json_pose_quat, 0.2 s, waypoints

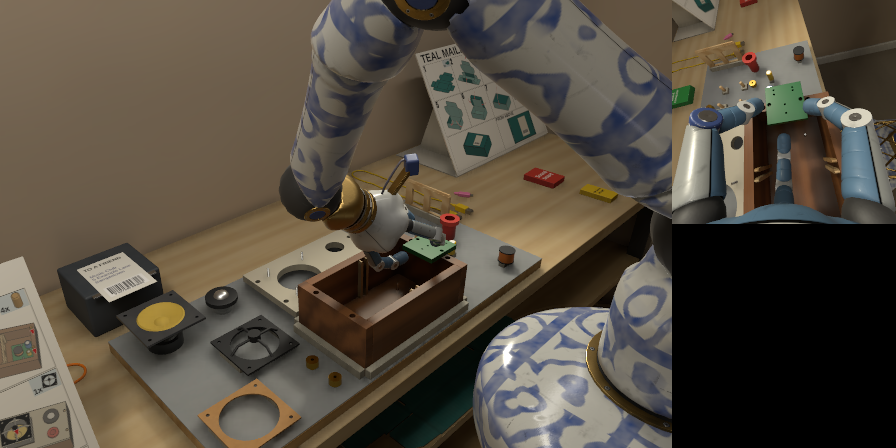R 442 -58 135, 0 -80 -59, -75 39 -54, 51, tips 0 -35 146, 29 17 146, -29 17 146. Base. Camera -30 545 584, 64 -60 -49, -68 -73 0
{"arm": {"position": [0.442, -0.058, 0.135], "rotation": [0.182, 0.365, -0.814, 0.412], "gripper": 0.051, "thumb": [0.000, -0.035, 0.146], "index": [0.029, 0.017, 0.146], "middle": [-0.029, 0.017, 0.146]}, "base": [0.000, 0.000, 0.000]}

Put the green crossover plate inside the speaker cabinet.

{"arm": {"position": [0.441, -0.052, 0.128], "rotation": [0.249, 0.406, -0.746, 0.466], "gripper": 0.045, "thumb": [0.000, -0.031, 0.146], "index": [0.026, 0.015, 0.146], "middle": [-0.025, 0.015, 0.146]}}
